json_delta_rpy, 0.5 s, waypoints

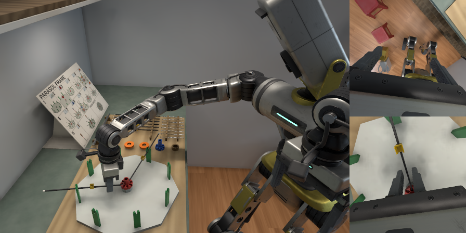R 587 -245 62, 10 -1 -99, -7 -100 1, 20. L 282 199 322, 0 0 -100, 0 -100 0, 110. Base. Camera 650 372 701, -38 -77 -52, -90 43 3

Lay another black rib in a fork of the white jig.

{"right": {"position": {"x": -4.2, "y": -4.3, "z": 39.3}, "rotation": {"roll": 0.0, "pitch": 0.0, "yaw": -0.5}}}
